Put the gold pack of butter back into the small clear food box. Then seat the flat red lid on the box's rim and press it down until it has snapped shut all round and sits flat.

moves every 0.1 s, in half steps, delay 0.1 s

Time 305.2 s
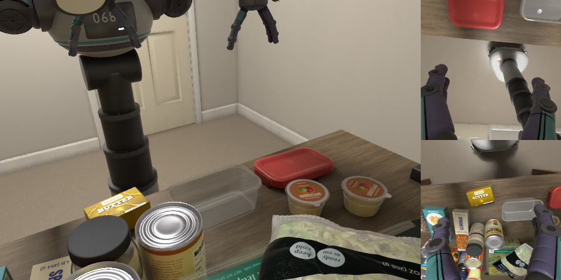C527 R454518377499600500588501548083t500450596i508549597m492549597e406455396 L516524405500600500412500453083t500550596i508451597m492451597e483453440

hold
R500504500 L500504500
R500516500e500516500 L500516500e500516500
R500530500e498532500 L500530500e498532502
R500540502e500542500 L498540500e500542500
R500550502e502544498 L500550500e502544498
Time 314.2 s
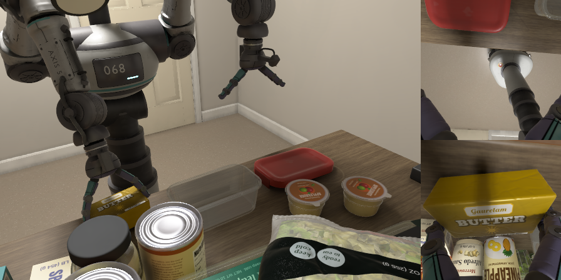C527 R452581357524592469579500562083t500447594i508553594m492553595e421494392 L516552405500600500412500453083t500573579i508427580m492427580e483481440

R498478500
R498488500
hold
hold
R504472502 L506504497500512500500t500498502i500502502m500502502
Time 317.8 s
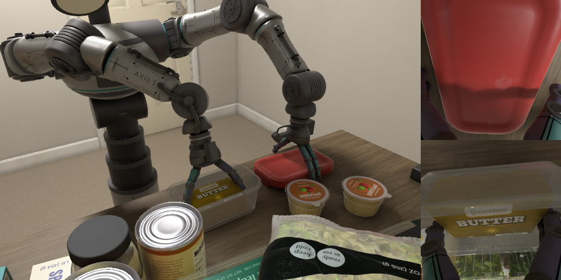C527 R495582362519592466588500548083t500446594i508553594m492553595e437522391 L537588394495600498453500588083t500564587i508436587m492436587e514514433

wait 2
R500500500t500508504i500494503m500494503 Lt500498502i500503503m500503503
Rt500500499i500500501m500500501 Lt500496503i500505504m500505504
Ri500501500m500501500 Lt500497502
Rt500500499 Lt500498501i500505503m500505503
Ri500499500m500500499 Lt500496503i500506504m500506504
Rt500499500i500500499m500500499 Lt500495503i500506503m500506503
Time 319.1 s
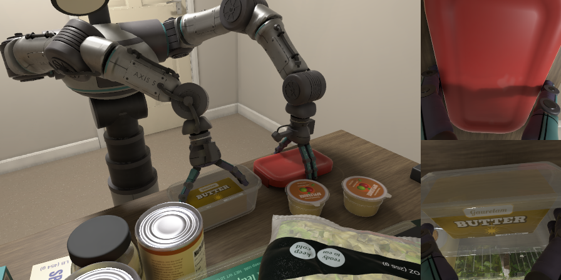C527 R495582362519592466588500548083t500436586i508564587m492562588e437522391 L537588394495600498453500588083t500558592i508446594m492446594e514514433

Lt500481507i500513504m500513504
R498496500i500499501
R498492500 L500500500t500482506i500514505m500514505
R500480500 L500498500
R500466502 L500496500
R496450504 L500494500
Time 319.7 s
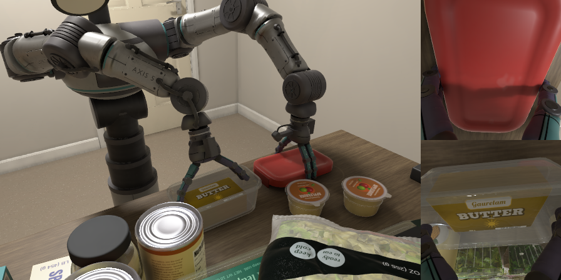C527 R495579362519592466588499548083t500436586i508564587m492564587e437520391 L537588394495600498453500588083t500554593i508448595m492448595e514514433

R494432505 L500490500
R480432506 L500484500
R454442506 L500478500
R430458506 L498480500
R416474506 L498488502
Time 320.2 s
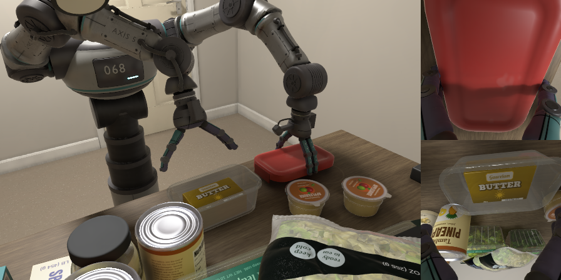C527 R485562363519592466588500548083t500436586i508564587m492564587e427502390 L537583393495600497453500588083t500554593i508448595m492448595e514511434

R410484506e429442491
R408488507
R408488507
R408488507
R418490506
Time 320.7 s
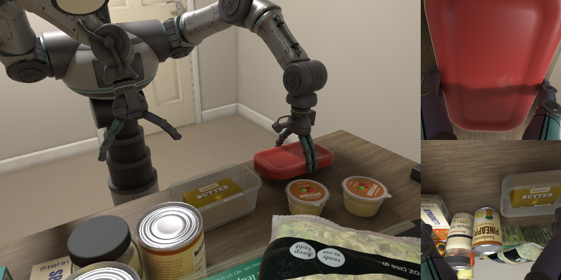C527 R460558364520592466588499548083t500436586i508564587m492564587e407487390 L537583394495600498453500588083t500554593i508448595m492448595e514510434

R436492504
R460496504
hold
hold
R500500500
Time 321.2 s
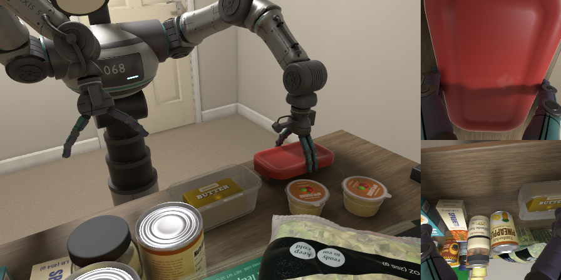C527 R451557365519592466588500548083t500436586i508564587m492564587e400484391 L537583394495600498453500588083t500554593i508448595m492448595e514510434

hold
L496486496t500484506i500515505m500515505
L489466491
L478446484500500498500
L464432475
L449438465500500496500
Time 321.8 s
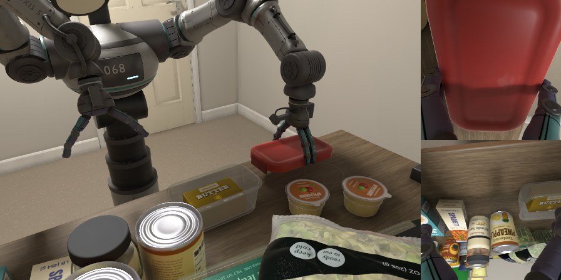C527 R451557365519592466588500548083t500436586i508564587m492564587e400484391 L534574391496600498453500588083t500555593i508449595m492449595e510504434

L435460454499500494500
L425480447499500494500
L421492445499500494500
L423498445499500492500i500513504m500513504
L423500445497500492500
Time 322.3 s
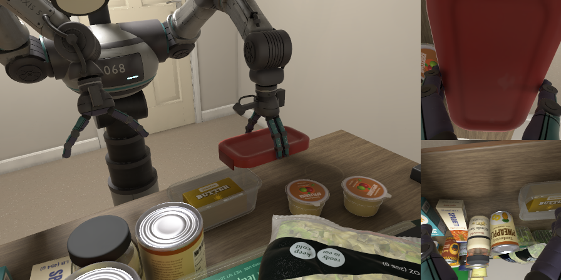C527 R451557365519592466588500548083t500436586i508564587m492564587e400484391 L517567379501600497453503588083t500556593i508449595m492449595e499501427

L425502445497500494500
L427502447499498494500
L436504456
L453506468500500498500
L474506482
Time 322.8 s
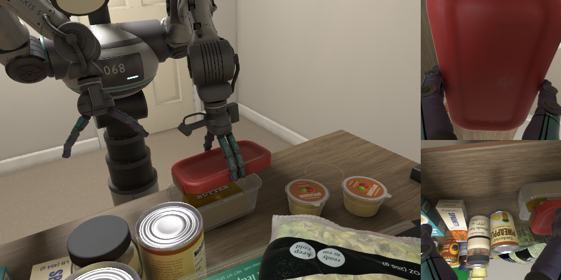C527 R451557365519592466588500548083t500436586i508564587m492564587e400484391 L496568364507600497452506588083t500556593i508449595m492449595e483509417

L489502493
hold
hold
hold
hold
L502510502500502498500
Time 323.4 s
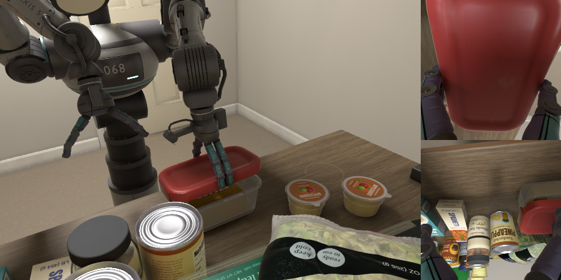C527 R451557365519592466588500548083t500436586i508564587m492564587e400484391 L493568362507600496452507588083t500556593i508449595m492449595e482510416

L502520502
L502522502
L502518500
L502510500
L504504500
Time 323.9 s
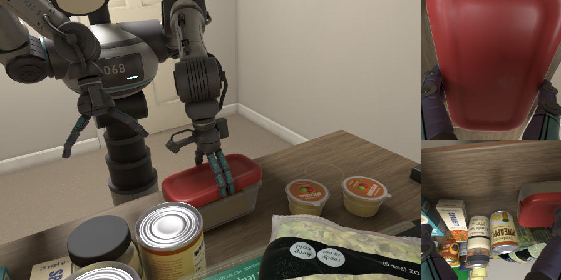C527 R451557365519592466588500548083t500436586i508564587m492564587e400484391 L494573362508600496453507588083t500556593i508449595m492449595e483512415

L506502499
L508500497
L506500499
L504500500
L504502500504500504500
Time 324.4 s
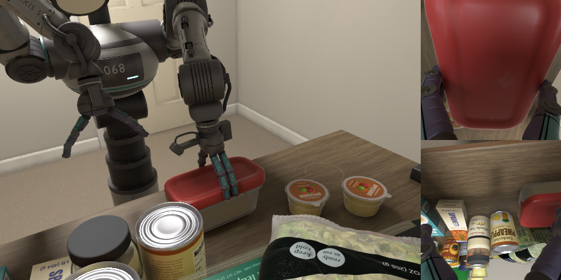C527 R451557365519592466588500548083t500436586i508564587m492564587e400484391 L496573362508600496453507588083t500556593i508449595m492449595e484513415

L504506500507500509500
L502510500507500511500t500481506i500511504m500511504
L502510500505500510500
L500508500
L500506500
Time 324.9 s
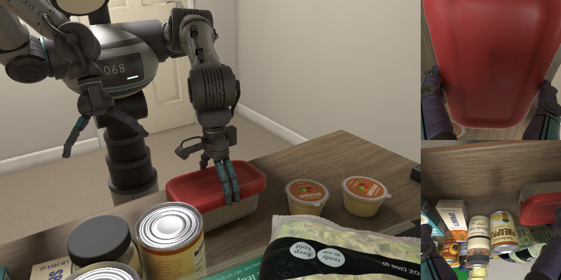C527 R451557365519592466588500548083t500436586i508564587m492564587e400484391 L496576361500600501453499588083t500555593i508448595m492448595e486520414

L500504500i500514504m500513504
hold
hold
L500506500500500500500
L500510500
L500514500
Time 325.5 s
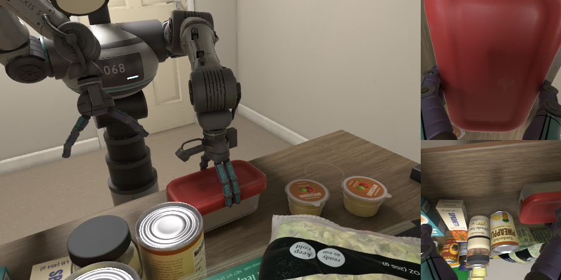C527 R451557365519592466588500548083t500436586i508564587m492564587e400484391 L496576361500600501453499588083t500555593i508449595m492448595e486520414

L500516500
L500518500
L500522500
L500522500
hold
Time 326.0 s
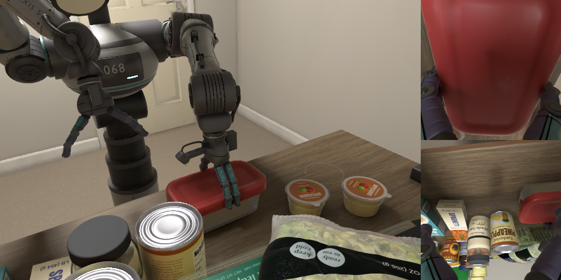C527 R451557365519592466588500548083t500436586i508564587m492564587e400484391 L496578361501600501453500588083t500556592i508449595m492449595e486521414

R502500498 L500520502
hold
Lt500482508i500512505
hold
Lt500486506i500509504m500509504
L500514502t500495503i500504502m500503502
L500508502t500499500i500501500m500500501
L500504500t500500499i500501500m500500501
L500498500t500500499i500501501m500501501
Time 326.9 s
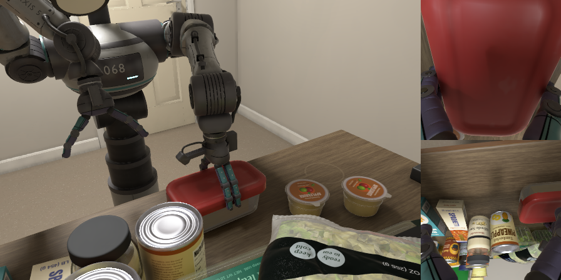C527 R451557365519592466588500548083t500436586i508564587m492564587e400484391 L496578361500600501453499588083t500558591i508446594m492446594e486521414

L500492502t500501500i500500501m500501501
L498486502t500503498i500498499m500499499
L498472500t500505497i500494496m500495496
L500454502t500507495i500491494m500492494
L503436510t500508494i500490493m500490493
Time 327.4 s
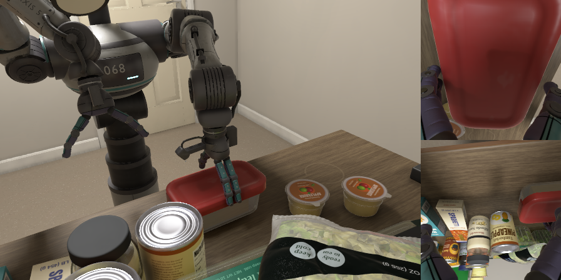C527 R451557365519592466588500548083t500436586i508564587m492564587e400484391 L496573361500600501453499588083t500562588i508443592m492443592e486517415

L506428522t500509493i500490493m500490493
L510444547t500505495
L517468571t500502498
L518482587t500499501m500499499e522416564
L519488597t500498502
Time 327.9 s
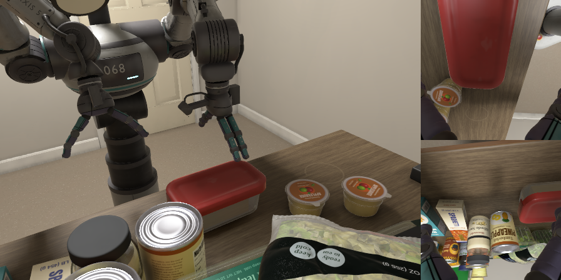C527 R451557365519592466588500548083t500436586i508564587m492564587e400484391 L499559374501600501453499588083t500570581i508432584m492432584e489495426

L516490585
L512494565
L508498537
L503498514
hold
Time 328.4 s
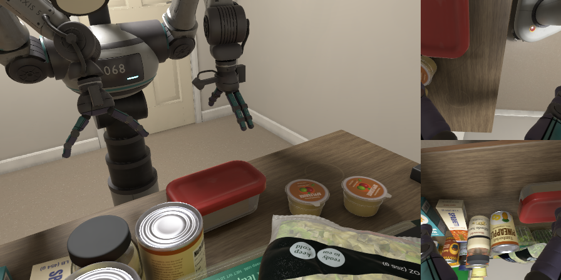C527 R451557365519592466588500548083t500436586i508564587m492564587e399484391 L502557391500600501453499588083t500568583i508432584m492432584e491486437

L500500500
hold
hold
hold
hold
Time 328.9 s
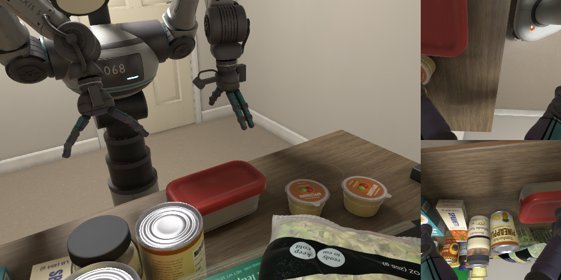C527 R451557365519592466588500548083t500436586i508564587m492564587e400484391 L503557391500600501453499588083t500568583i508432584m492432584e491486437

hold
hold
hold
hold
hold
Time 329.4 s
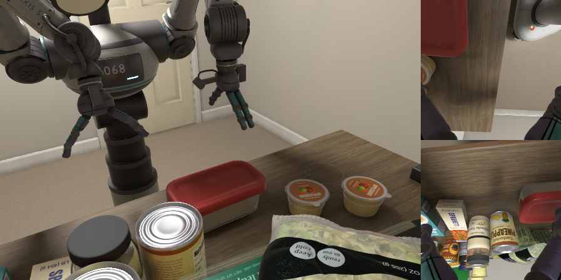C527 R451557365519592466588500548083t500436586i508564587m492564587e400484391 L503557391500600501453499588083t500568583i508432584m492432584e491486437

done
